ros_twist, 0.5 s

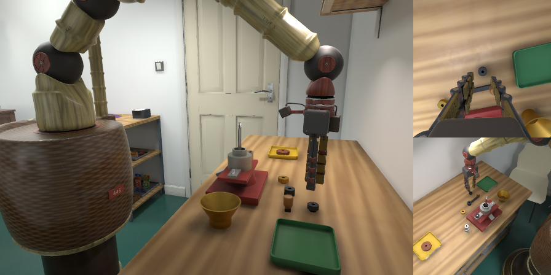R 736 140 87, -1 1 -100, -11 -99 0, 38. Base. Camera 755 -520 346, -42 88 -23, 91 42 -3

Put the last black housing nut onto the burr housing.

twist: {linear: {x: 0.006, y: -0.004, z: -0.027}, angular: {x: 0.00, y: -0.01, z: 0.26}}
gripper: {position: 0.038}
cmd_vel: {linear: {x: 0.000, y: 0.000}, angular: {z: 0.000}}
